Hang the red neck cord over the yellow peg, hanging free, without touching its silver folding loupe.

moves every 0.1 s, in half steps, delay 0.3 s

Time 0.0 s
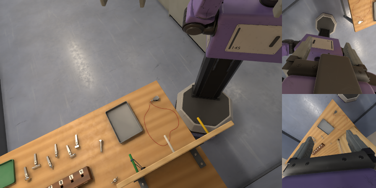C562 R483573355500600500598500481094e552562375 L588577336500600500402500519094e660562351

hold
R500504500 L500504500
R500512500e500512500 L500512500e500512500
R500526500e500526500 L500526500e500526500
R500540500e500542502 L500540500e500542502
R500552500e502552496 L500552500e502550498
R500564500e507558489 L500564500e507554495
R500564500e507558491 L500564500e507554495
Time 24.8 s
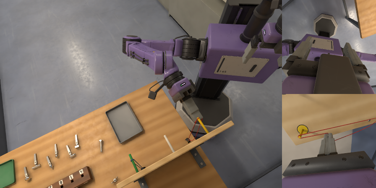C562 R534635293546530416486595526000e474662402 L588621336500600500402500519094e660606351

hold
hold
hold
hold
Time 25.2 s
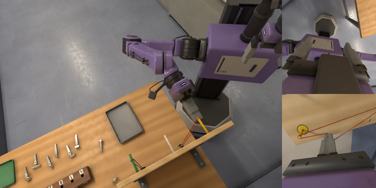C562 R534635293546530416486595527000e474662402 L588621336500600500402500519094e660606351

hold
hold
hold
hold
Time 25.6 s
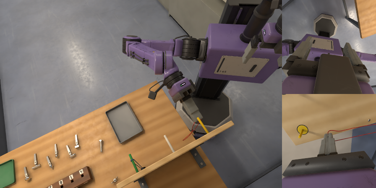C562 R534635293546530416486595527000e474662402 L588621336500600500402500519094e660606351

hold
hold
hold
hold
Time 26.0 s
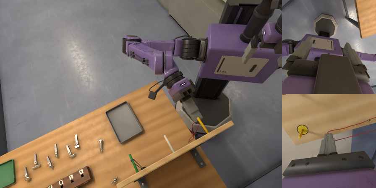C562 R534635293546530416486595527000e474662402 L588621336500600500402500519094e660606351

hold
hold
hold
hold
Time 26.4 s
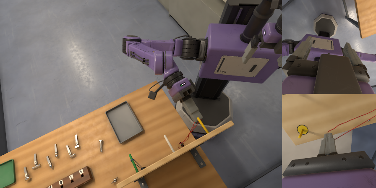C562 R534635293546530416486595527000e474662402 L588621336500600500402500519094e660606351

hold
hold
hold
hold
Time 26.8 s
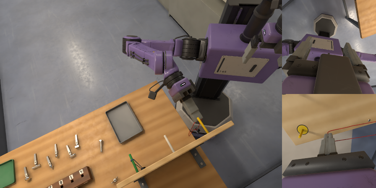C562 R534635293546530416486595527000e474662402 L588621336500600500402500519094e660606351

hold
hold
hold
hold
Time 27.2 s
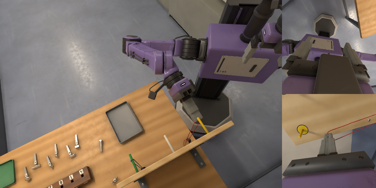C562 R534635293546530416486595527000e474662402 L588621336500600500402500519094e660606351

hold
hold
hold
hold
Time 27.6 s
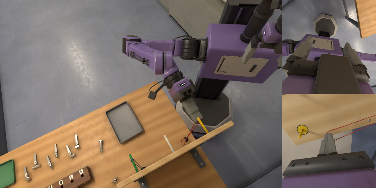C562 R534635293546530416486595527000e474662402 L588621336500600500402500519094e660606351

hold
hold
hold
hold
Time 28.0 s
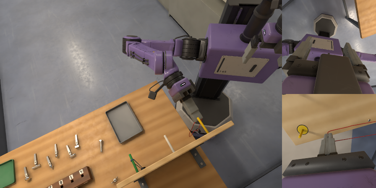C562 R534635293546530416486595527000e474662402 L588621336500600500402500519094e660606351

hold
hold
hold
hold
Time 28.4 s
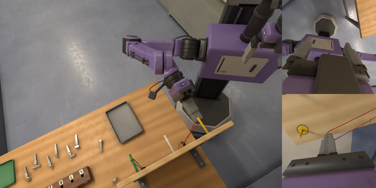C562 R534635293546530416486595527000e474662402 L588621336500600500402500519094e660606351

hold
hold
hold
hold
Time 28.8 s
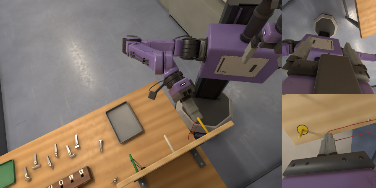C562 R534635293546530416486595527000e474662402 L588621336500600500402500519094e660606351

hold
hold
hold
hold
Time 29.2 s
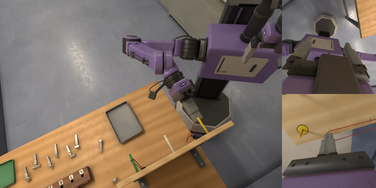C562 R534635293546530416486595527000e474662402 L588621336500600500402500519094e660606351

hold
hold
hold
hold
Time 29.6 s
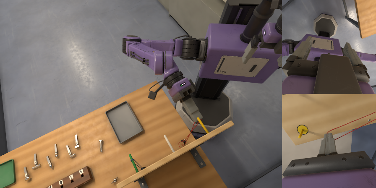C562 R534635293546530416486595527000e474662402 L588621336500600500402500519094e660606351

hold
hold
hold
hold
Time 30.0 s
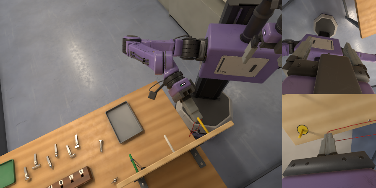C562 R534635293546530416486595527000e474662402 L588621336500600500402500519094e660606351

hold
hold
hold
hold
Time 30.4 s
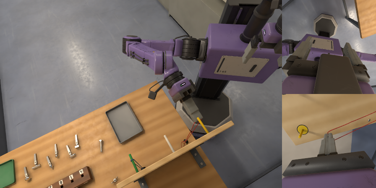C562 R534635293546530416486595527000e474662402 L588621336500600500402500519094e660606351

hold
hold
hold
hold
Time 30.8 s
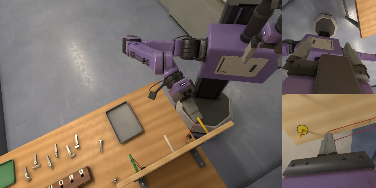C562 R534635293546530416486595527000e474662402 L588621336500600500402500519094e660606351

hold
hold
hold
hold
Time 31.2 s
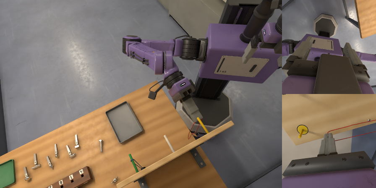C562 R534635293546530416486595527000e474662402 L588621336500600500402500519094e660606351

hold
hold
hold
hold
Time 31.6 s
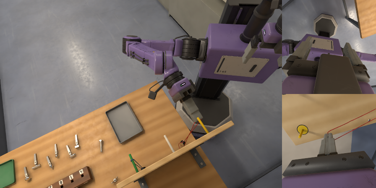C562 R534635293546530416486595527000e474662402 L588621336500600500402500519094e660606351

hold
hold
hold
hold
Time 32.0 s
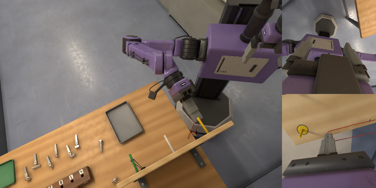C562 R534635293546530416486595527000e474662402 L588621336500600500402500519094e660606351

hold
hold
hold
hold
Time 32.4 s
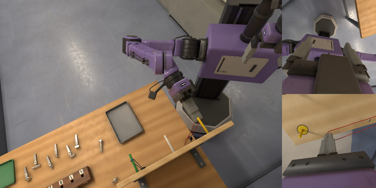C562 R534635293546530416486595527000e474662402 L588621336500600500402500519094e660606351

hold
hold
hold
hold
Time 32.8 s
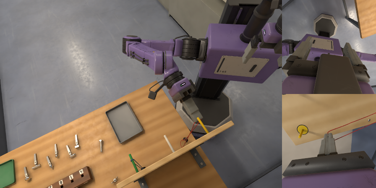C562 R534635293546530416486595527000e474662402 L588621336500600500402500519094e660606351

hold
hold
hold
hold
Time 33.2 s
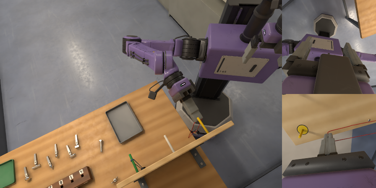C562 R534635293546530416486595527000e474662402 L588621336500600500402500519094e660606351

hold
hold
hold
hold
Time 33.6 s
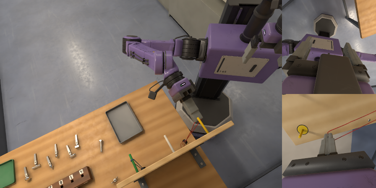C562 R534635293546530416486595527000e474662402 L588621336500600500402500519094e660606351

hold
hold
hold
hold
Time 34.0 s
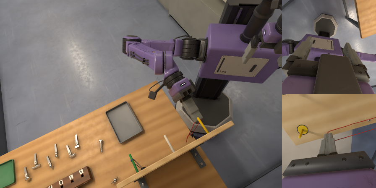C562 R534635293546530416486595527000e474662402 L588621336500600500402500519094e660606351

hold
hold
hold
hold
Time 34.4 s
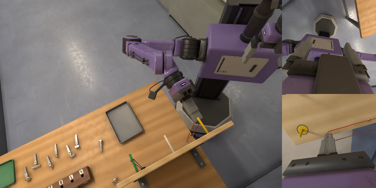C562 R534635293546530416486595527000e474662402 L588621336500600500402500519094e660606351

hold
hold
hold
hold
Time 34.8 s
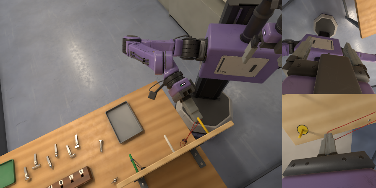C562 R534635293546530416486595527000e474662402 L588621336500600500402500519094e660606351

hold
hold
hold
hold
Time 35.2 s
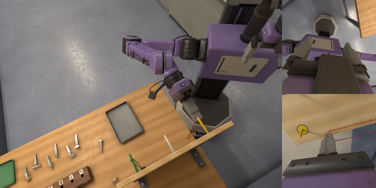C562 R534635293546530416486595527000e474662402 L588621336500600500402500519094e660606351

hold
hold
hold
hold
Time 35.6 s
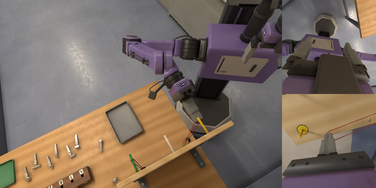C562 R534635293546530416486595527000e474662402 L588621336500600500402500519094e660606351

hold
hold
hold
hold
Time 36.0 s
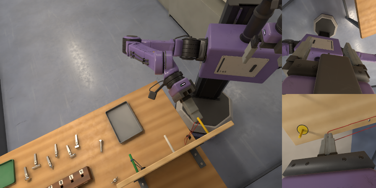C562 R534635293546530416486595527000e474662402 L588621336500600500402500519094e660606351

hold
hold
hold
hold
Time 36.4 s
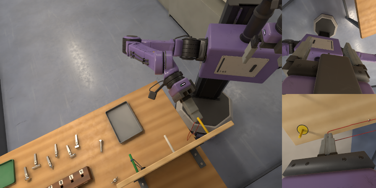C562 R534635293546530416486595527000e474662402 L588621336500600500402500519094e660606351

hold
hold
hold
hold
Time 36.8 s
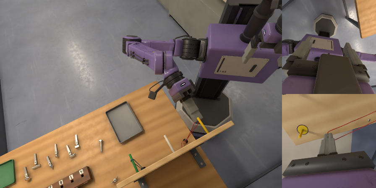C562 R534635293546530416486595527000e474662402 L588621336500600500402500519094e660606351

hold
hold
hold
hold
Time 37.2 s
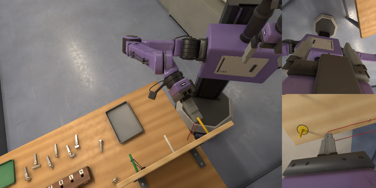C562 R534635293546530416486595527000e474662402 L588621336500600500402500519094e660606351

hold
hold
hold
hold
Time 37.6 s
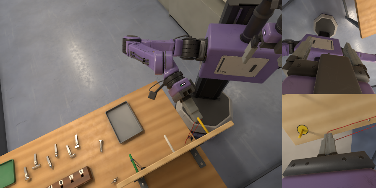C562 R534635293546530416486595527000e474662402 L588621336500600500402500519094e660606351

hold
hold
hold
hold
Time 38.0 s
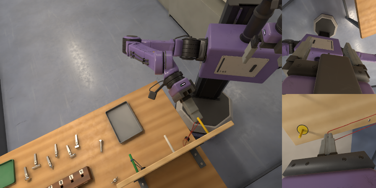C562 R534635293546530416486595527000e474662402 L588621336500600500402500519094e660606351

hold
hold
hold
hold
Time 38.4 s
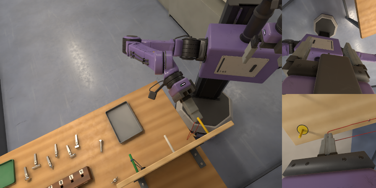C562 R534635293546530416486595527000e474662402 L588621336500600500402500519094e660606351

hold
hold
hold
hold
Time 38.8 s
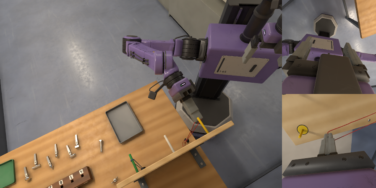C562 R534635293546530416486595527000e474662402 L588621336500600500402500519094e660606351

hold
hold
hold
hold
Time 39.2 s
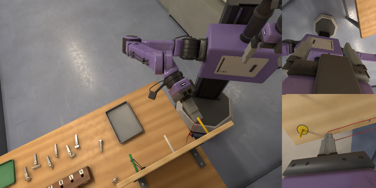C562 R534635293546530416486595527000e474662402 L588621336500600500402500519094e660606351

hold
hold
hold
hold
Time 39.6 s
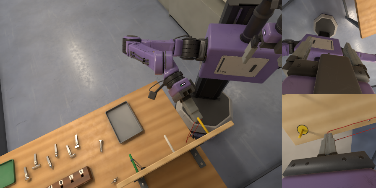C562 R534635293546530416486595527000e474662402 L588621336500600500402500519094e660606351

hold
hold
hold
hold
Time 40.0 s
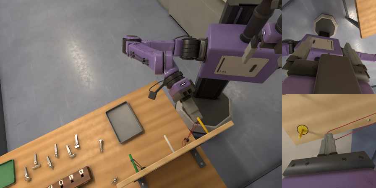C562 R534635293546530416486595527000e474662402 L588621336500600500402500519094e660606351

hold
hold
hold
hold
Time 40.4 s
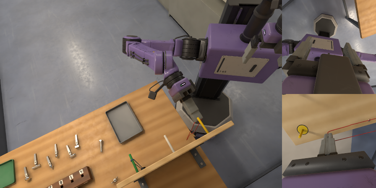C562 R534635293546530416486595527000e474662402 L588621336500600500402500519094e660606351

hold
hold
hold
hold
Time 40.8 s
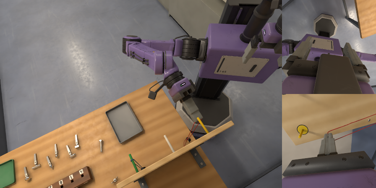C562 R534635293546530416486595527000e474662402 L588621336500600500402500519094e660606351

hold
hold
hold
hold
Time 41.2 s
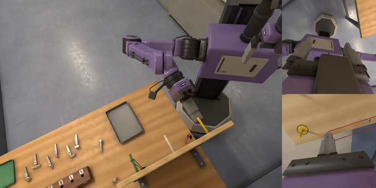C562 R534635293546530416486595527000e474662402 L588621336500600500402500519094e660606351

hold
hold
hold
hold
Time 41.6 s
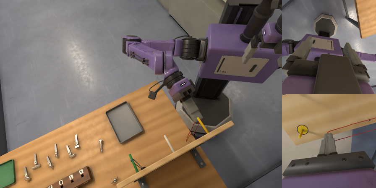C562 R534635293546530416486595527000e474662402 L588621336500600500402500519094e660606351

hold
hold
hold
R498494500
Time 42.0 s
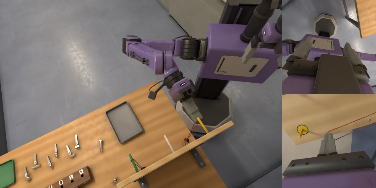C562 R534635293546530416486595527000e474662402 L588621336500600500402500519094e660606351

R494484501
R490468501
R488452501
R486438501
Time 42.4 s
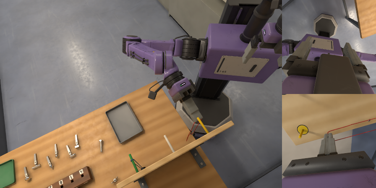C562 R534634293546530416486595527000e474661402 L588621336500600500402500519094e660606351

R486426501
R486422499
R488424497498502500500
R488436495
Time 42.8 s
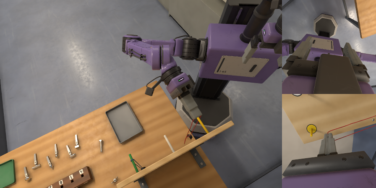C562 R531625293546530416486595527000e475657400 L588621336500600500402500519094e660606351

R488450495
R490466495
R492480495
hold
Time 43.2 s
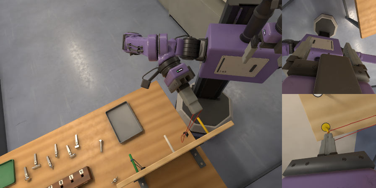C562 R529614292545529416486596526000e477652397 L588621336500600500402500519094e660606351

hold
R500500500
hold
hold
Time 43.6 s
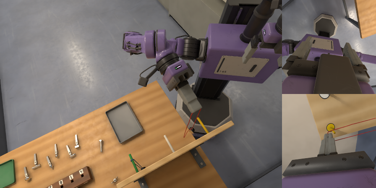C562 R528611292545529416487596526000e477650396 L588621336500600500402500519094e660606351

hold
hold
hold
hold
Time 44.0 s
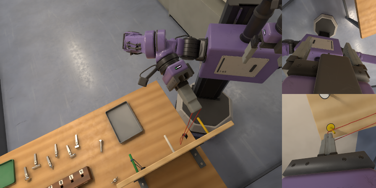C562 R528611292545529416487596526000e477650396 L588621336500600500402500519094e660606351

hold
hold
hold
hold
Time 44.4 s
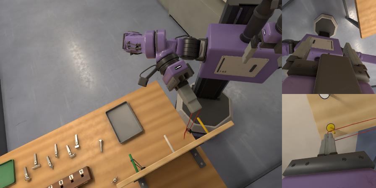C562 R528611292545529416487596526000e477650396 L588621336500600500402500519094e660606351

hold
hold
hold
hold
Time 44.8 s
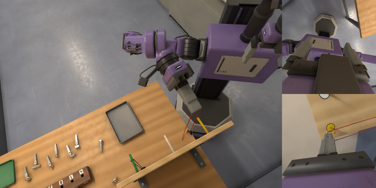C562 R528611292545529416487596526000e477650396 L588621336500600500402500519094e660606351

hold
hold
hold
hold
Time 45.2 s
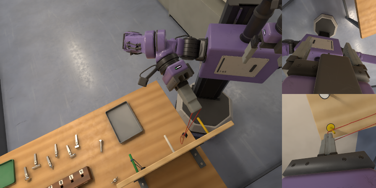C562 R528611292545529416487596526000e477650396 L588621336500600500402500519094e660606351

hold
hold
hold
hold
